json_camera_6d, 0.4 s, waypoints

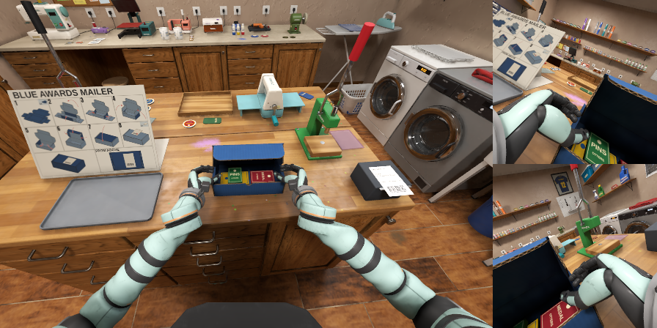R 107 23 599, -67 -21 71, 69 -52 49, 21, tips 14 24 105, 16 58 106, 4 56 106. L -101 27 596, 63 -23 74, 73 50 -47, 22, tips 12 -22 105, 18 -57 106, 5 -55 106. Base. Head 0 42. Camera 540, 0 -69 -73
{"right": {"position": [0.107, 0.023, 0.599], "rotation": [-0.271, -0.825, -0.496, 0.695, -0.524, 0.493], "gripper": 0.021, "thumb": [0.014, 0.024, 0.105], "index": [0.016, 0.058, 0.106], "middle": [0.004, 0.056, 0.106]}, "left": {"position": [-0.101, 0.027, 0.596], "rotation": [0.263, -0.834, -0.485, 0.728, 0.501, -0.468], "gripper": 0.022, "thumb": [0.012, -0.022, 0.105], "index": [0.018, -0.057, 0.106], "middle": [0.005, -0.055, 0.106]}, "base": [0.000, 0.000, 0.000], "head": [0.001, 0.736]}

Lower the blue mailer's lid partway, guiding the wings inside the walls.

{"right": {"position": [0.108, 0.030, 0.592], "rotation": [-0.271, -0.825, -0.497, 0.693, -0.525, 0.493], "gripper": 0.025, "thumb": [0.013, 0.021, 0.104], "index": [0.018, 0.059, 0.105], "middle": [0.003, 0.058, 0.105]}, "left": {"position": [-0.102, 0.034, 0.589], "rotation": [0.263, -0.834, -0.485, 0.727, 0.502, -0.469], "gripper": 0.025, "thumb": [0.013, -0.020, 0.104], "index": [0.018, -0.059, 0.105], "middle": [0.004, -0.058, 0.106]}, "base": [0.000, 0.000, 0.000], "head": [0.002, 0.739]}
